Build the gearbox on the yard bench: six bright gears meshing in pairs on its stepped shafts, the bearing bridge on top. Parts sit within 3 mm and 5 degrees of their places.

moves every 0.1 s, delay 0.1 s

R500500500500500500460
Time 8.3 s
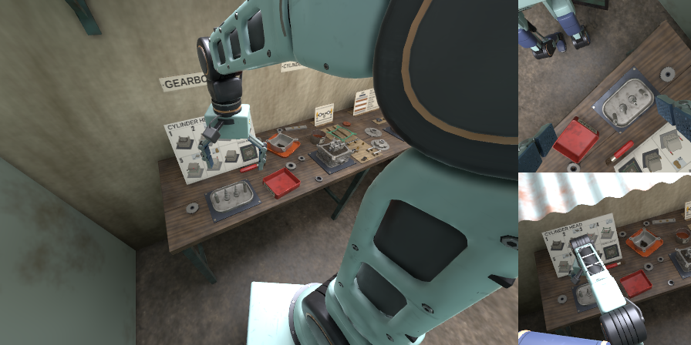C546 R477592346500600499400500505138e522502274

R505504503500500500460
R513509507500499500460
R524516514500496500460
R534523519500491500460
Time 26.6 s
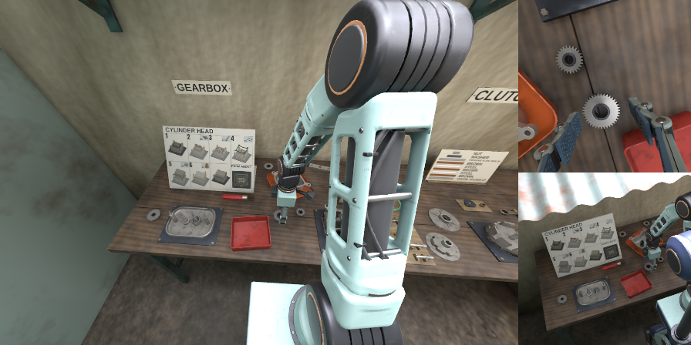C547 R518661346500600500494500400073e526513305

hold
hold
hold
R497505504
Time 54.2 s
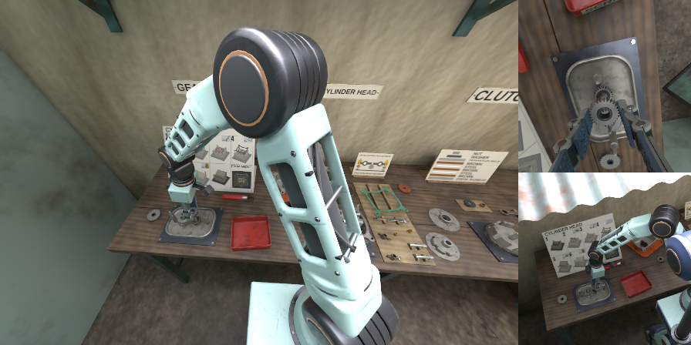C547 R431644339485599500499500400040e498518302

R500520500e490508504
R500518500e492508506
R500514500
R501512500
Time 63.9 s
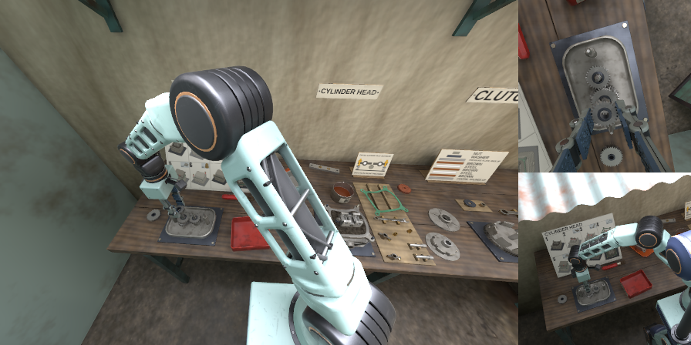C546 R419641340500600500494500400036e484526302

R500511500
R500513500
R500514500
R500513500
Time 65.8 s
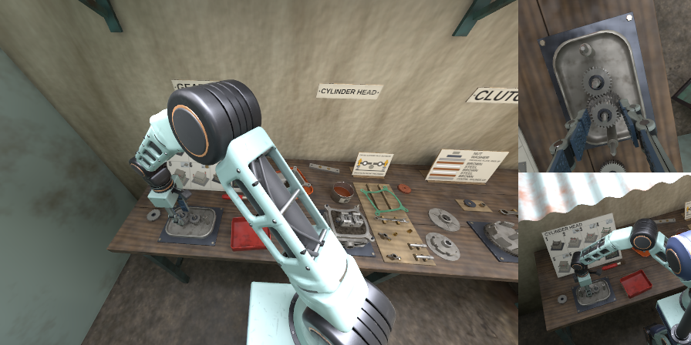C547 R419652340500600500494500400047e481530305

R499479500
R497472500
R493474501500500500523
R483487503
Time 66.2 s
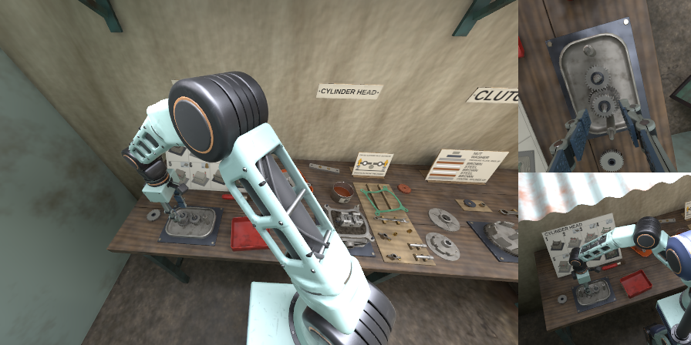C546 R418643340500600500494500400047e483527303

R473501504500500501500
R462513506500500502500
R455519508500500504500
R450522508500500504500
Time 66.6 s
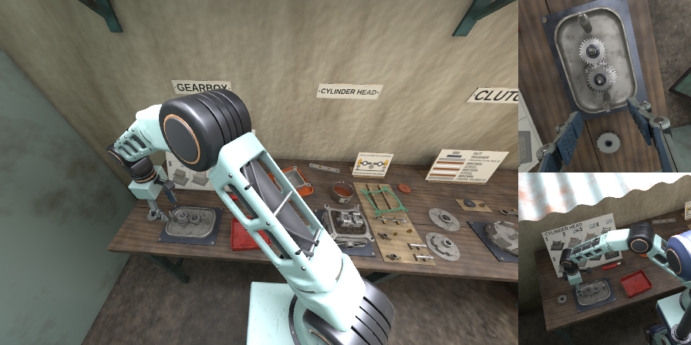C546 R405645342498600500494500400070e477533305

R451522508501500504500
R456522507501500504500
R463522506501500504500
R476521505
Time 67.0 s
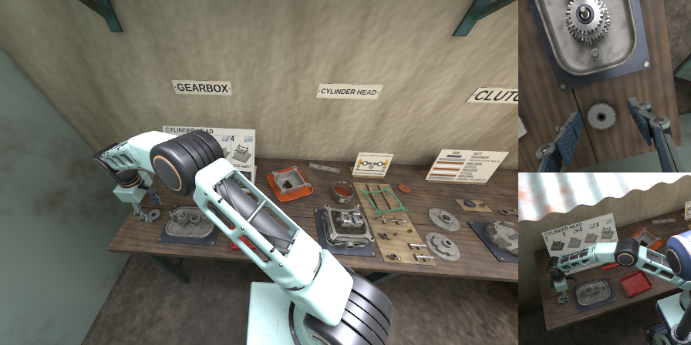C546 R385654345494600500494500400070e465551308

R488519502
R496511501
R499504501
hold
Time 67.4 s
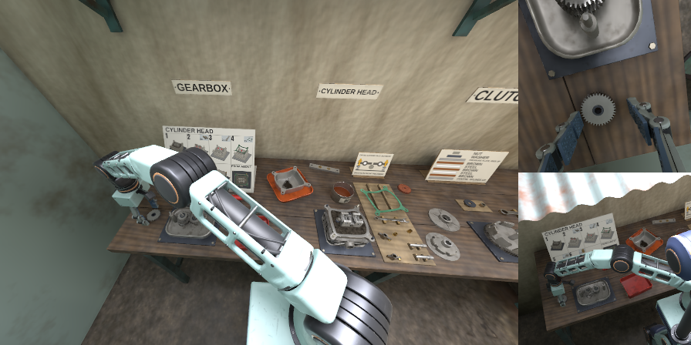C547 R380661346492600501494500400070e460561308

hold
R500502504
R500505508
R500509507
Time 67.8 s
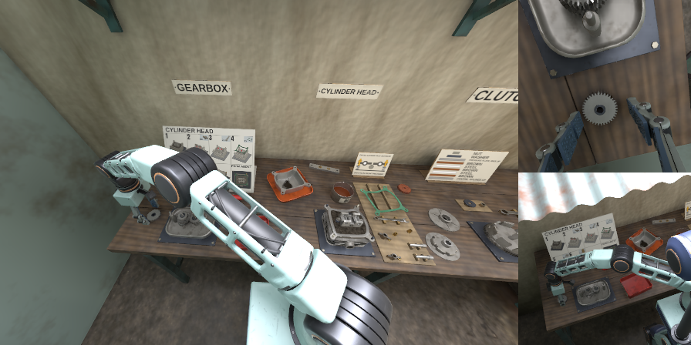C546 R380661347492600501494500400070e460561309

R499511503
R499511501
R500509501
R500505500
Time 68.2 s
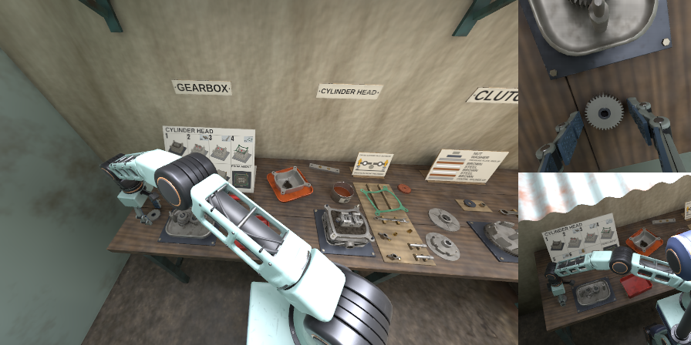C546 R380666348492600501494500400070e459565310

R500501500
hold
R500500500499500500460
R500500500499500500460
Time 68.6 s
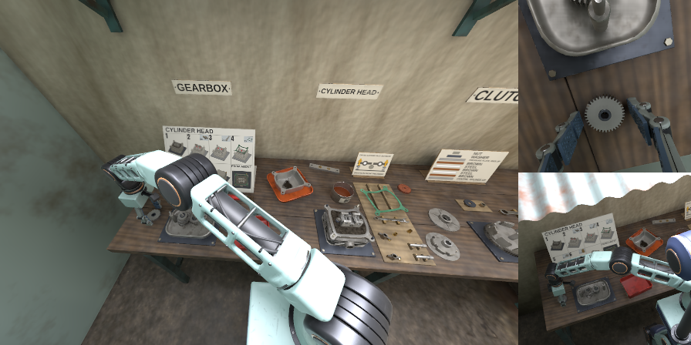C546 R380666348492600501494500400070e459566310

R500500500500500500460
R500500500500500500460
R500500500500500500490
R500500500500500500490
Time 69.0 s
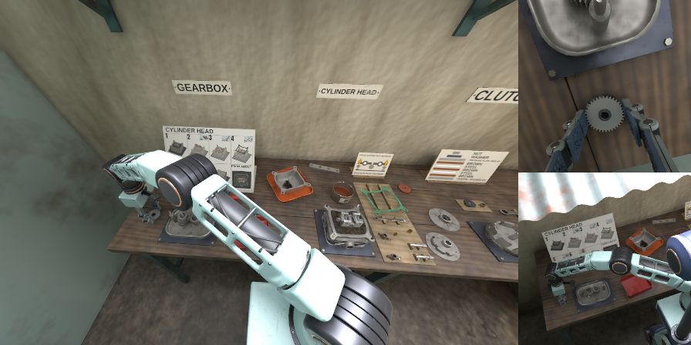C547 R380666348492600500494500400053e459567310

R500500499500500500490
hold
R500500500
hold
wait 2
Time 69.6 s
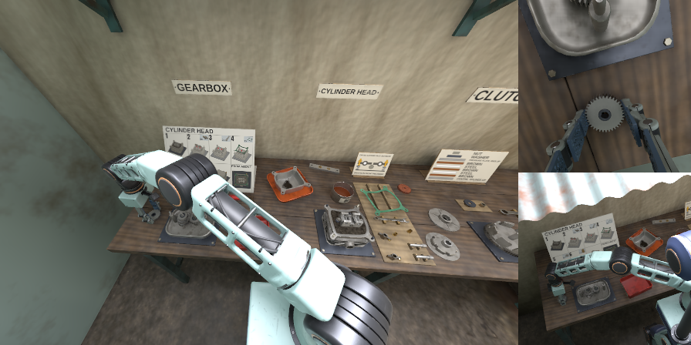C547 R380666348492600500494500400052e459566310

hold
R500490500
R500478500
R502463499
R506455498
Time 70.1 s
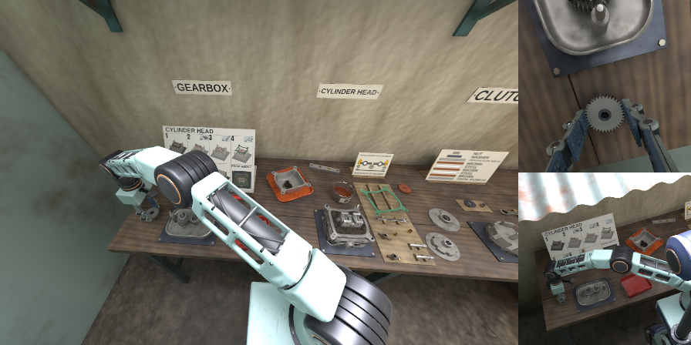C547 R380660348492600500494500400052e460564310

R515452497
R526458495
R538469493
R546478492
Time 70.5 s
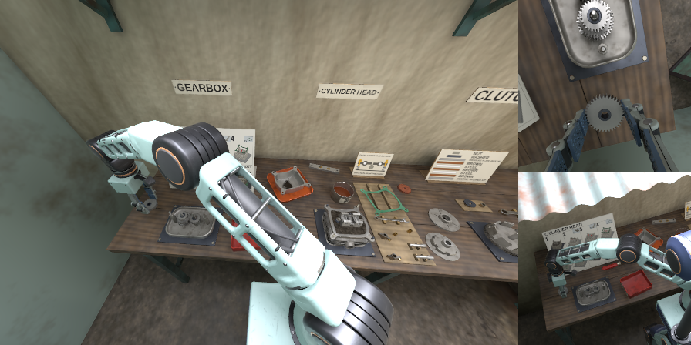C547 R391641346491600501494500400052e471542307

R551487491
R553493490
R554495489500500499500
R552495489
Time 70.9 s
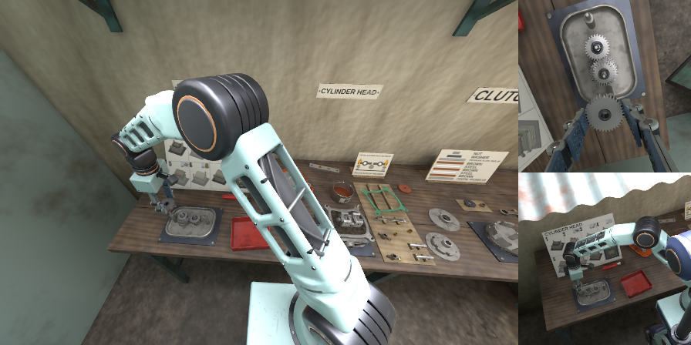C547 R414636342491600501494500400052e487524303

R546498491
R536502494
R523509496
R511513497
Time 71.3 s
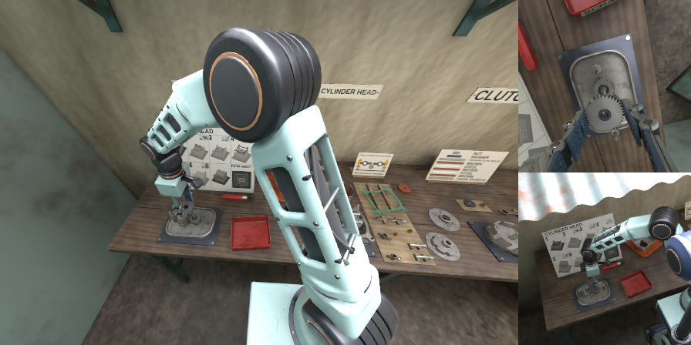C547 R429637339491600501494500400052e496518300

R504510499
hold
hold
hold
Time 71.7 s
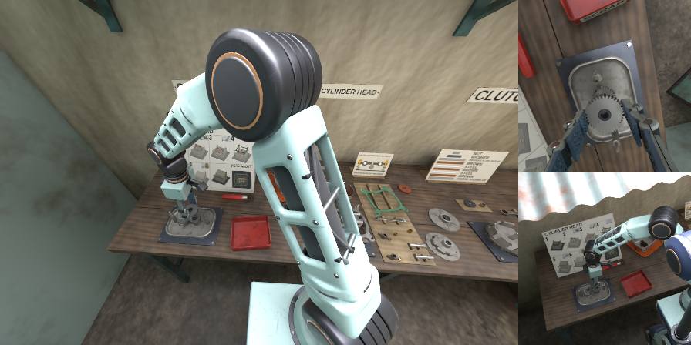C547 R431640339492600501494500400052e496518300

R500504500
R500509500
R501511500
R501511500
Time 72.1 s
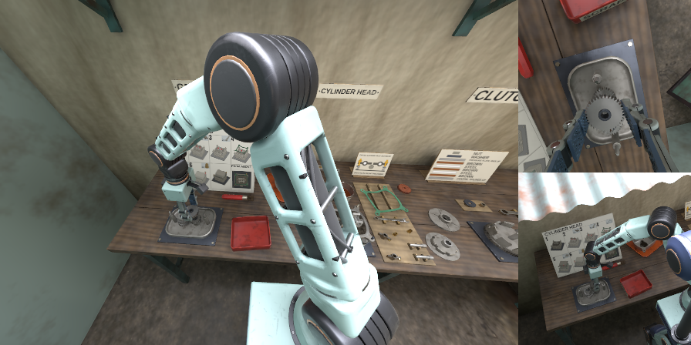C547 R431642339492600501494500400052e495518301

R500512500
R500514500
R500513500
R500511500
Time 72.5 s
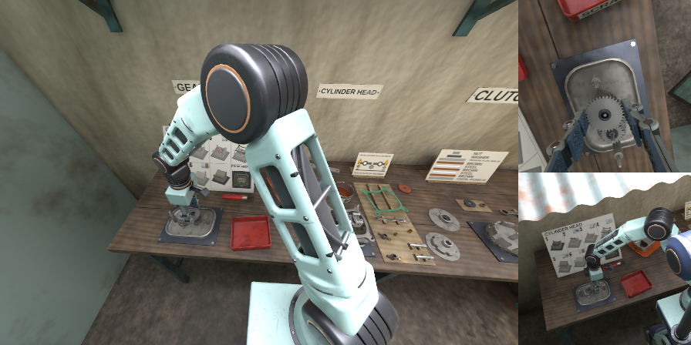C547 R431648339492600500494500400052e494521303

R500509500
R500508500
R500505500
hold
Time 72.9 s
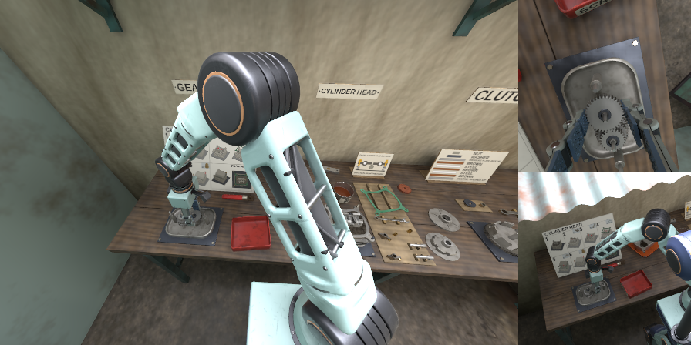C546 R431652339492600501494500400052e492523305

R500502500
hold
R500502500500500500511
hold
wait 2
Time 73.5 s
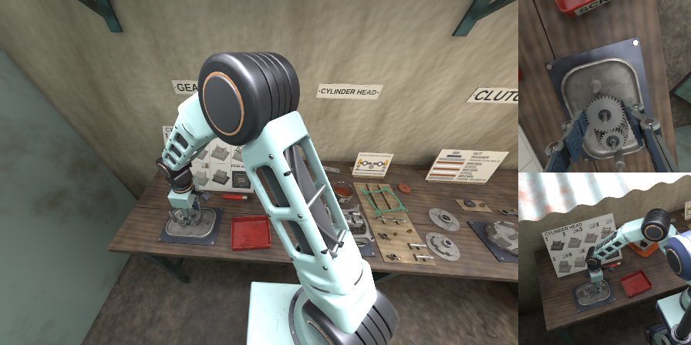C547 R431652339492600500494500400064e492523305

hold
hold
R500489500e501495493
R501477500500500500478
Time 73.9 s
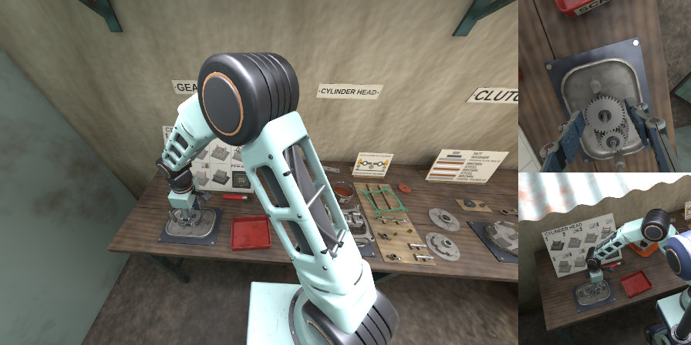C547 R431652339492600500494500400064e492523305

R503466501
R509462505
R519470511
R529483516
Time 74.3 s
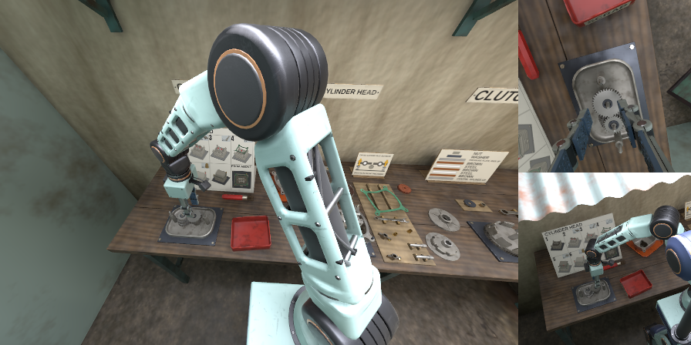C546 R433637341491600501494500400042e497517300

R540496521500501499500
R546503525
R549505526500502499500
R550506526
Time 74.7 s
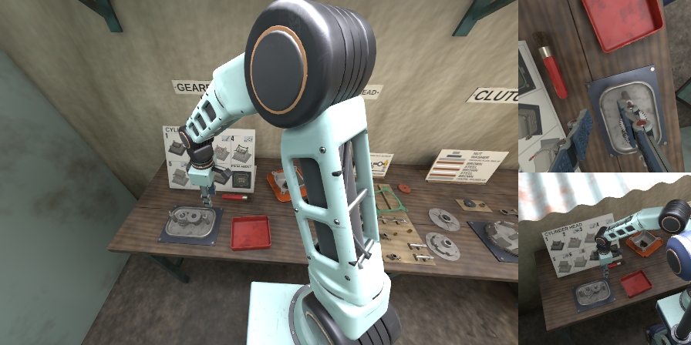C547 R454636351492600501492500400042e508513300

R548506526500502499500
R549506527500503499500
R550506527500503498500
R549505526500503498500
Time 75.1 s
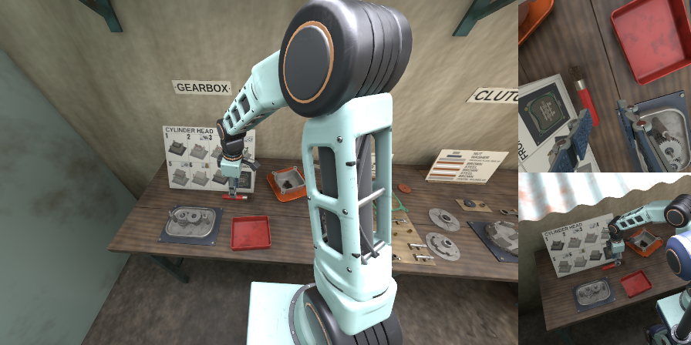C547 R472638362493600501489500401042e514513303

R548505526500503499500
R550506527500503499500
R550506527500502498500
R548505526500502498500
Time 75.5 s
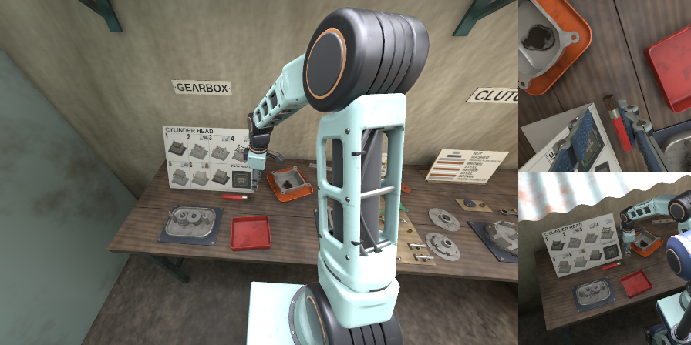C547 R493641373495600501485500401042e521515308

R549505526500503499500
R549506526500503499500
R549506526500503499500
R548506526500503499500
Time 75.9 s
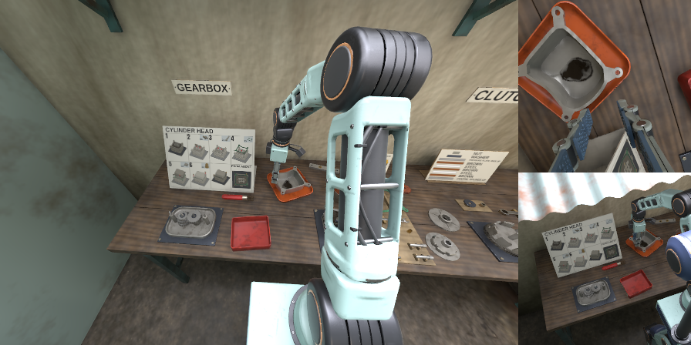C546 R514643385496600500481499402042e529519315

R550505527501503498500
R550505526501502498500
R548505526500502499500
R548506526500503499500
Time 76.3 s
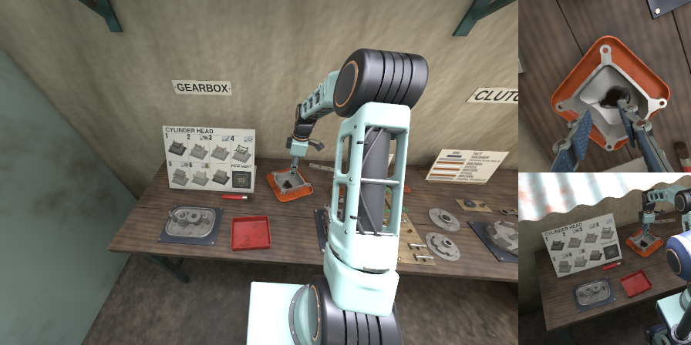C546 R536645396497600500478500403042e537526322

R550506527501503498500
R549505526501502498500
R549505526500502499500e516528518
R549506526500502499500e517531518
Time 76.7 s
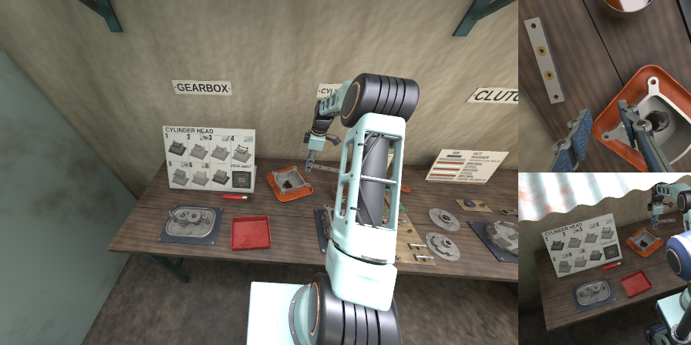C546 R557648408499600500474500403042e546536329

R548506526501502499500
R547508525
R539515521
R528522516
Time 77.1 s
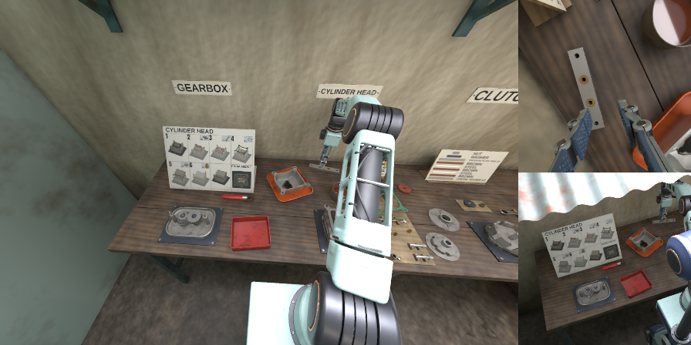C546 R577651419499600500472499404042e555552337

R516524510
R506521505
R502512502
R500504501500501499500
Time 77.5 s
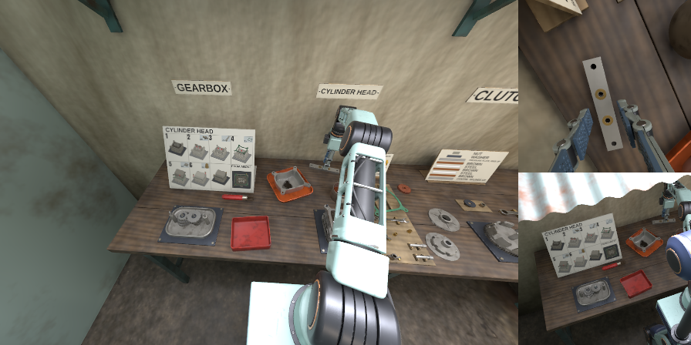C547 R583661422499600500472500404042e559565341

R500500500
hold
R500500500
R499506500
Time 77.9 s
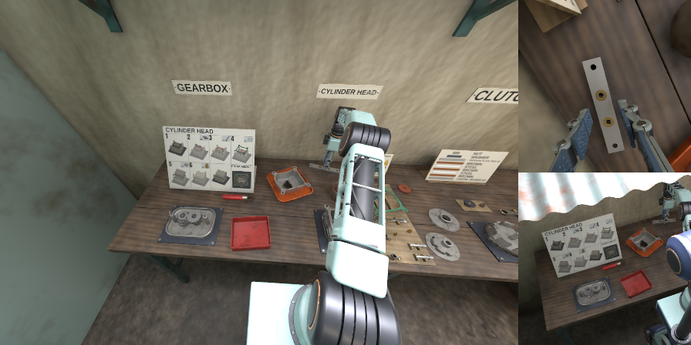C546 R583661422500600500471500404042e559566342

R499512500
R499514500
R500511500
R500506500
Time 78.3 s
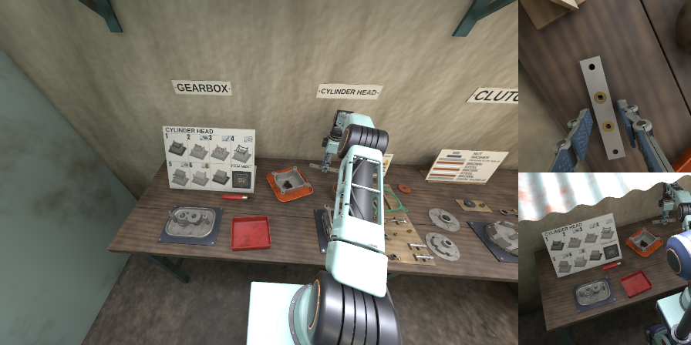C547 R583666422500600500471500404042e559568342

hold
hold
R500500500500501500460
R500500500500501500460
R500500500500500500460
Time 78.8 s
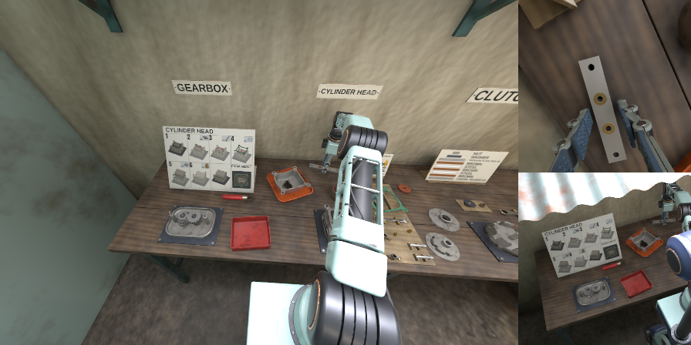C546 R583667422500600500470500405039e559569342

R500500500500500500465
hold
hold
hold
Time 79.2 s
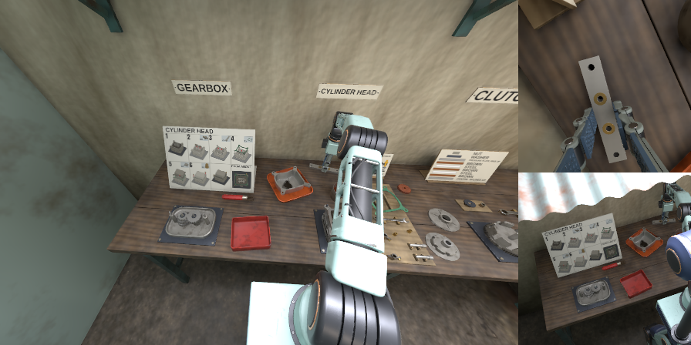C547 R583667422500600500470500405027e559569342

hold
R500490500
R499478499
R495463497
R488456494
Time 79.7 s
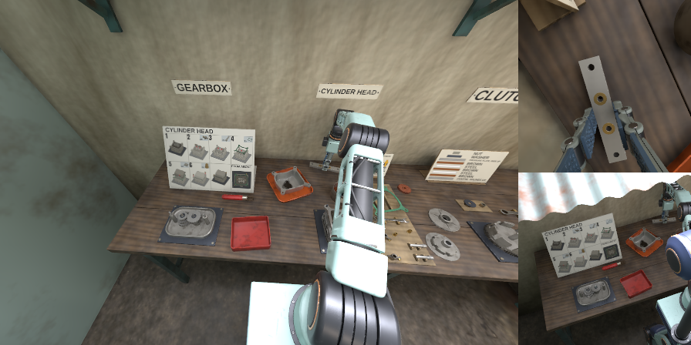C547 R583662422500600500470500405027e558566342

R477460488500499500500
R466470481
R458483476
R454491474500499501500
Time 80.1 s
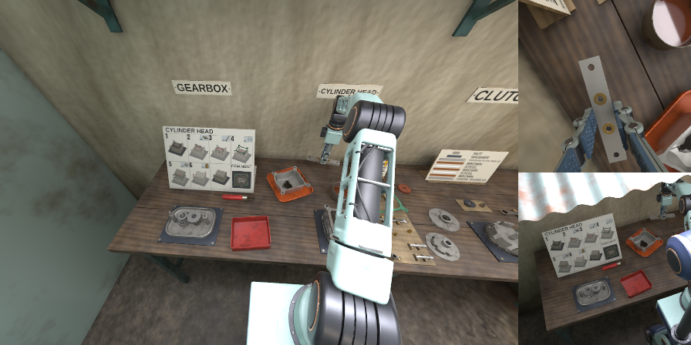C547 R574647417500600501471501404027e553548336

R452496473499498501500
R452496473499497500500
R451496472499497500500
R452496473499498501500
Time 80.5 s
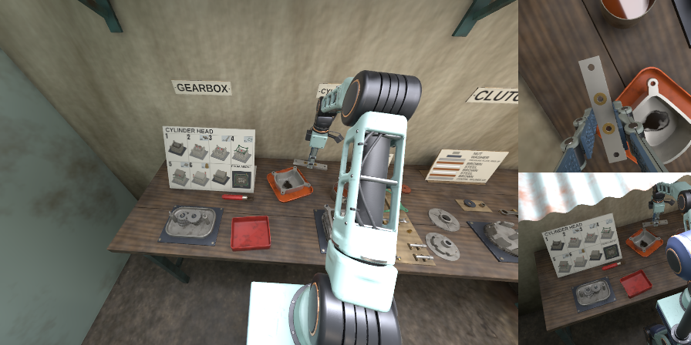C547 R553644405500600501474501404027e544533327

R451496473499498501500
R451496473500497500500
R451496473500497500500
R451496472499497501500
